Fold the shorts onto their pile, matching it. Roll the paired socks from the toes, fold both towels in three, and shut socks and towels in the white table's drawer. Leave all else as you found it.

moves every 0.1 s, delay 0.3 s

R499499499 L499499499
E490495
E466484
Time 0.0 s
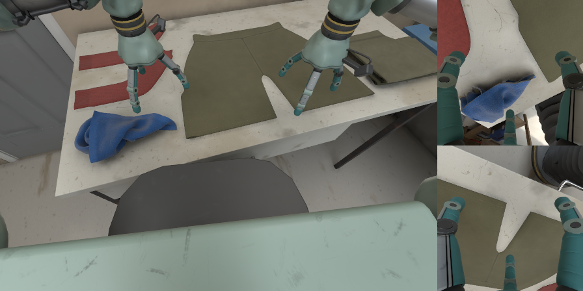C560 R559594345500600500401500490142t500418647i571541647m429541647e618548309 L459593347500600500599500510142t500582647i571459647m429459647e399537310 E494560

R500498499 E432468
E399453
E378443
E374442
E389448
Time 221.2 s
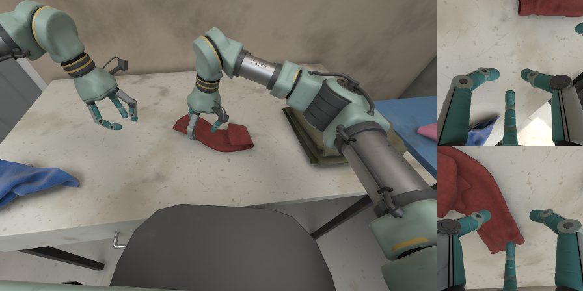C550 R487606357480598499402480493070t500457646i537522646m463522647e560560324 L434594353525597498596474493040t500528646i524486647m476486646e378540297 E503550

R518493501
R526497502
R534498503
R541499503
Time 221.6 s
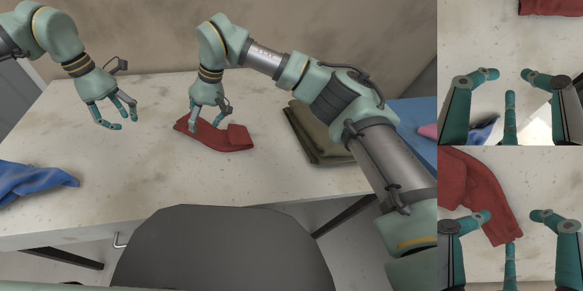C550 R490600358479598499402479493070t500457646i537522646m463522647e563557324 L434594353526597498596474493040t500528646i524486647m476486646e378540297 E503550

R545499503
R546499503
R544499503
R538499503
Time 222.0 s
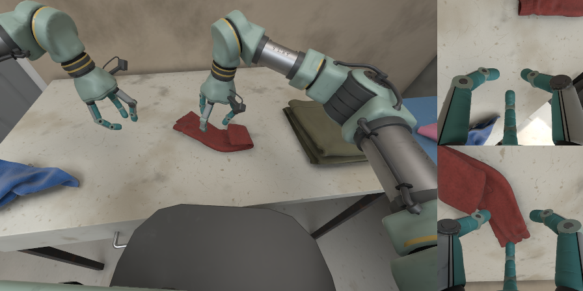C550 R500600359479598499402479493070t500457646i537522646m463522647e573557323 L434594353526597498596474493040t500528646i524486647m476486646e378540297 E503550

R531498502
R521498501
hold
hold
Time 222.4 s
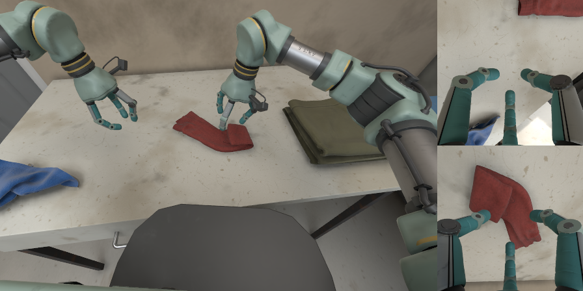C550 R512600360479598499402479493070t500457646i537522646m463522647e582557321 L434594353525597498596474493040t500528646i524486647m476486646e377540297 E503550

hold
hold
R501500500499503500500t500496500i504502500m496502500
R501500500498506500500t500489500i510505500m491505500
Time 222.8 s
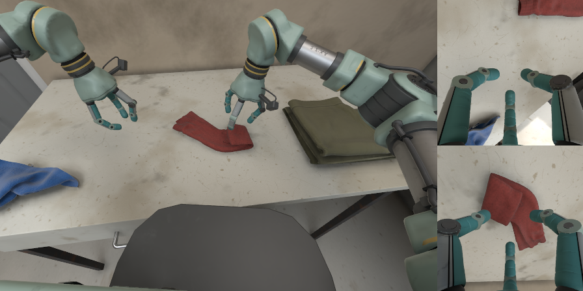C550 R516600360479598499402479493070t500457646i537522646m463522647e584557320 L434594353526597498596474493040t500528646i524486647m476486646e377540297 E503550

R502502501497510501500m491505500
R502502501497513501500
R503504501496515501500
R503504501496516501500i501501500
R503506501495516501500
